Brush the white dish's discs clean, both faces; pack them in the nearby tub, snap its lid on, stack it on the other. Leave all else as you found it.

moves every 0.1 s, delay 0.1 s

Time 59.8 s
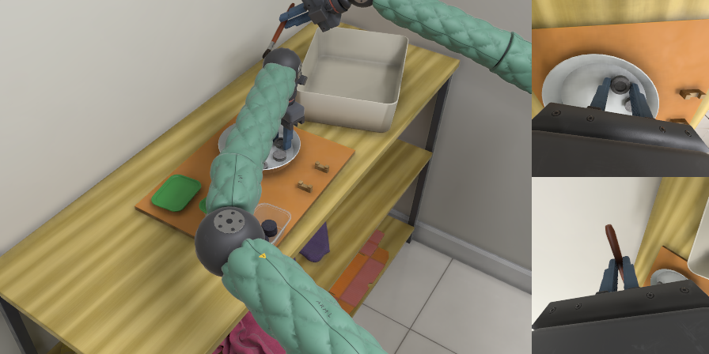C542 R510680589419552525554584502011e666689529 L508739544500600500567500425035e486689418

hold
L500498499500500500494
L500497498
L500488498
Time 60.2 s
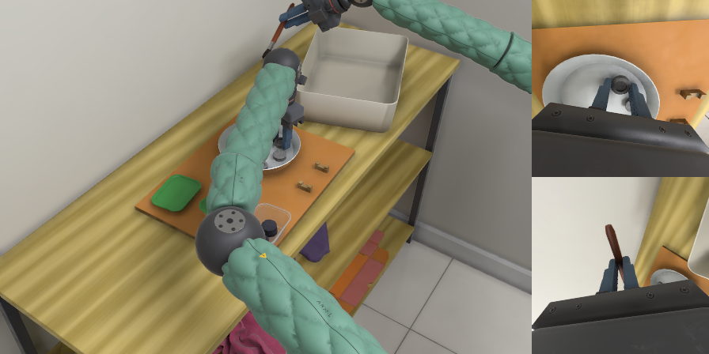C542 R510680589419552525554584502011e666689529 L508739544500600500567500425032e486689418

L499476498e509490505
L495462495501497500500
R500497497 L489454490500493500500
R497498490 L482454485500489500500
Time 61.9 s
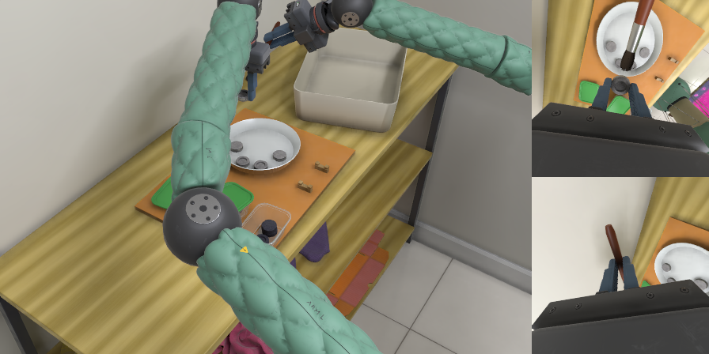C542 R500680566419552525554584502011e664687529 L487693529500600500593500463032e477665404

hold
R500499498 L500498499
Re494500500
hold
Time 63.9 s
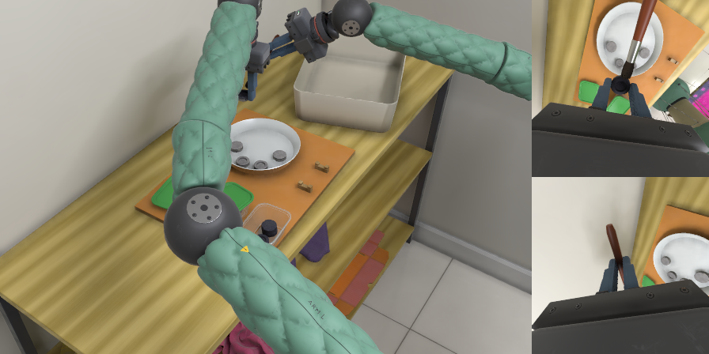C542 R500689565416551516550586489011e666694529 L487693529500600500593500464032e477665404

R498532501483500507500e499533500
R496532495482500507500e495530500
R493525487483500507500
R490515480486500506500
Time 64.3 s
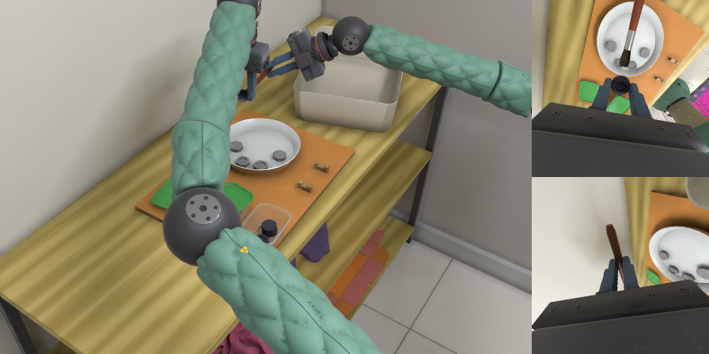C542 R499702564411545504541585467011e667705529 L487693529500600500593500464032e477665404

R487504471491500504500
R488495469
R499492489
R508494510
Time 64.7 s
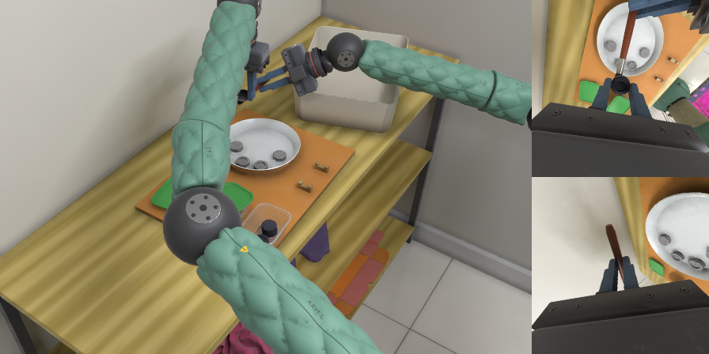C542 R495703555409542501539584461011e666706529 L487693528500600500593500463032e477665404

R507497503
R500498485e497501500
R502497491
R509496512 L500500495
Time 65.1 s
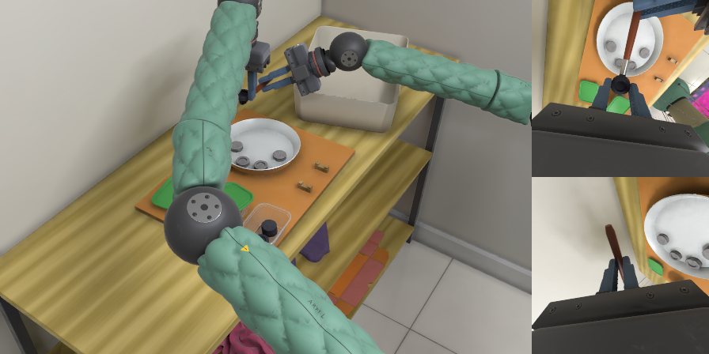C542 R497703555409542502539584462011e668705529 L487693529500600500593500463032e477665404

R511503524 L502505487501501500500
R507507523499500500500 L503511476500502500500
R504498517503500499500 L504517462500502500500
R504487512507500497500 L506519451500503500500e470515467
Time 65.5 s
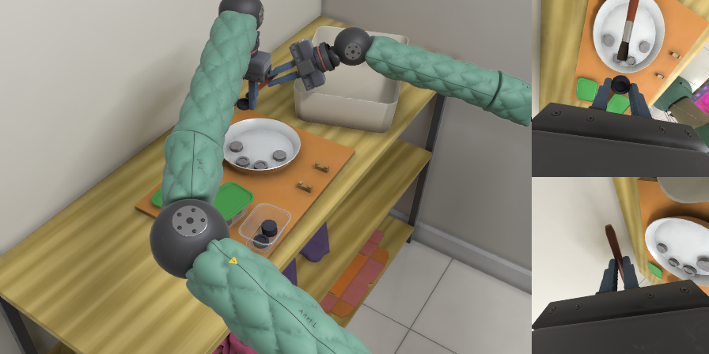C542 R500704565410543501539584462011e668708529 L488698520500600501592501462032e469668396

R505479511511501496500 L508521446500503499500e470517464
R507475513513501495500 L509522446499503499500e473518464
R507475516514500494500 L508524447499503499500e475519464
R506474517513500495500 L508523448499503500500
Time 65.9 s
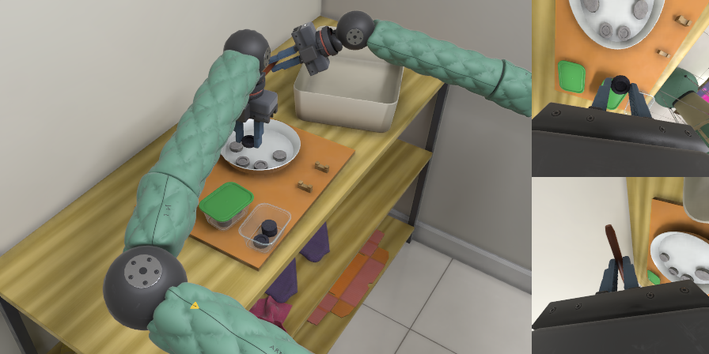C542 R503695571413548509545586477011e668701529 L491707498500600501590501457032e456674378

R506474517513500495500 L508523446499503500500
R506474516513500494500 L508523447499503499500
R506474515513500495500e489483499 L508522447500503499500e483516463
R506477513512500495500 L507522449500503499500
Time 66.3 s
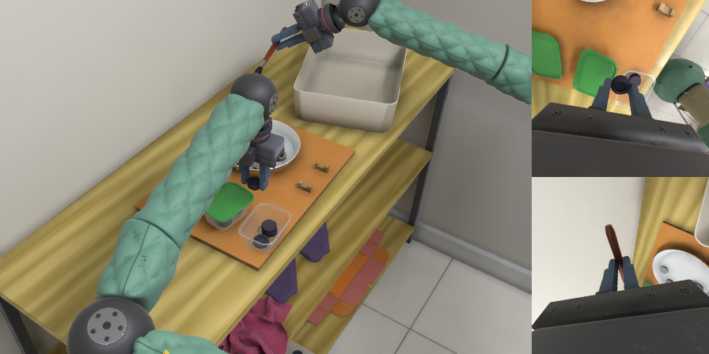C542 R505685578416552518552585494011e666692529 L494718476500600501589501453032e447680359

R506481510510501497500 L506517458499502500500
R504487508507501498500 L505513469499502500500
R502494504503500499500 L503505484
L501501494
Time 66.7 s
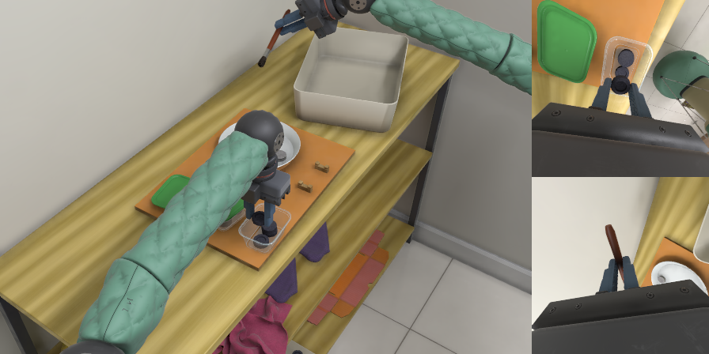C542 R507680582418553524555584502011e666689529 L496724463500600501587501451032e443683349

hold
hold
L502511499
L503523500500499500500
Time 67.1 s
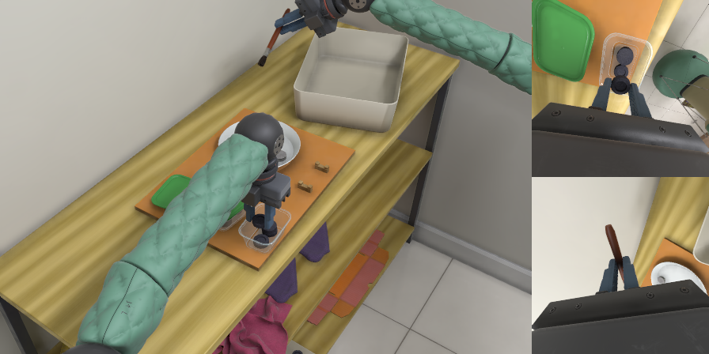C542 R507680582418553524555584502011e666689529 L497726463500600500587500451032e443684349

L502529499
L501526499e500513504
L500516499
L500505499500500500510
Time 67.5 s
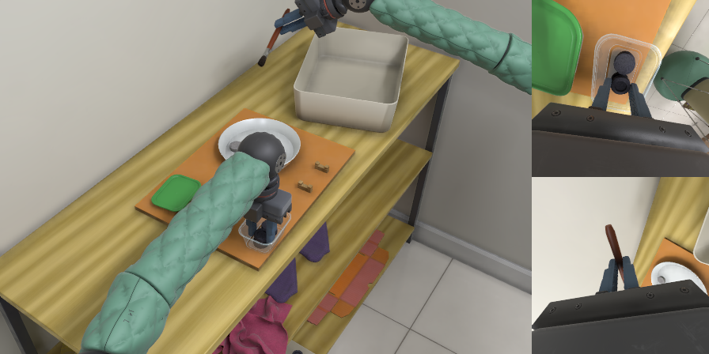C542 R507680582418553524555584502011e666689529 L497736463500600500588500452032e443689349

L500499499500500500505
hold
hold
hold
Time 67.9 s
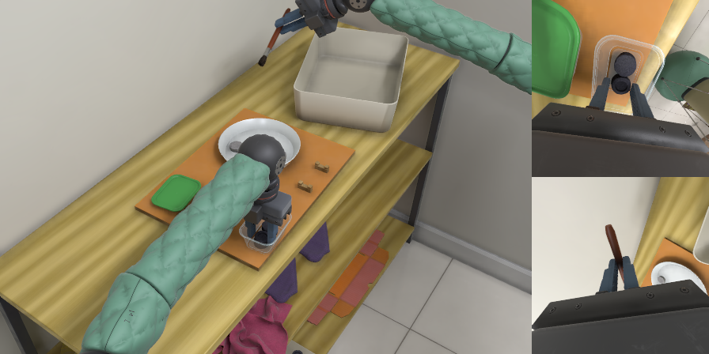C542 R507680582418553524555584502011e666689529 L497737463500600500588500452037e443689350

hold
L500497498
L500488498
L500477500
L499464505500502500500
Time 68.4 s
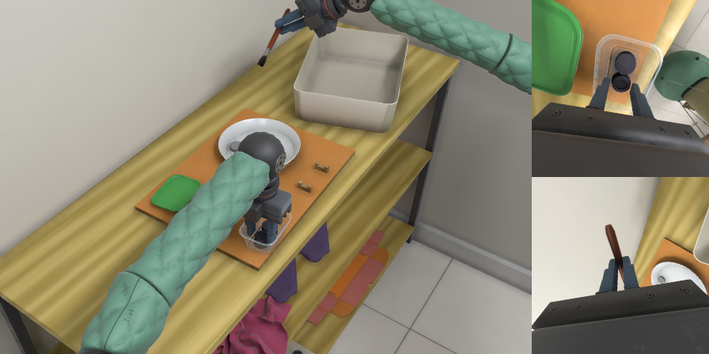C542 R507680582418553524555584502011e666689529 L497732463500600500588500452037e443687350

L498459512500504500504
R500498499 L495470528500507500500e510489529
L492489542500511500500e513497539
L490499550500513500500e515503543
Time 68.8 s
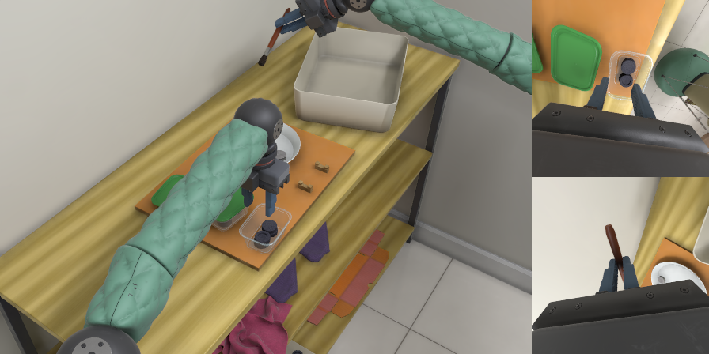C542 R507679582418553524555584502011e666689529 L495721475500600499582500443041e447682359

L489501552501514500500e517505545
L490501550501514500500e519505545
L490501550501514500500e521505545
L491501549501513500500
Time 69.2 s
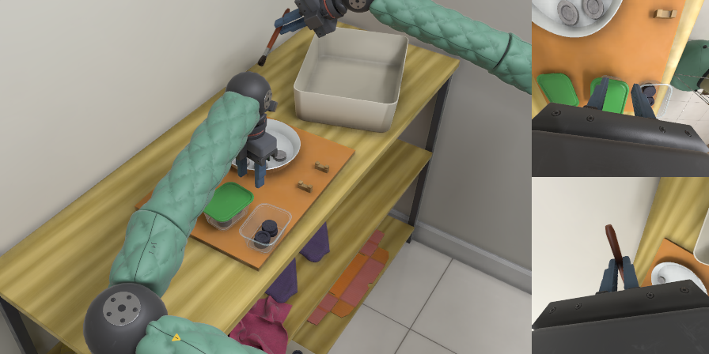C542 R507680582418553524555584502011e666689529 L490722497501600499569499428041e454682376

L490501550501513501500
L490502551501514501500
L490502551501514501500e533505549
L490502550501513500500e537503550
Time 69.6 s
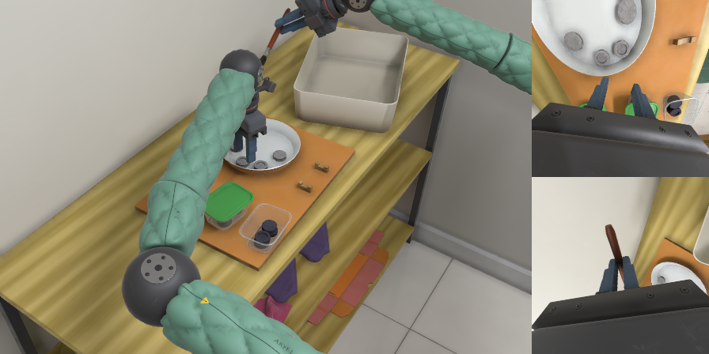C542 R507680582418553524555584502011e666689529 L486723519501600499553499415041e465683394

L490502549501513500500e541504550
L490510545501513501500e542511548
L492518537501511501500e539515541
L495523523e529516531
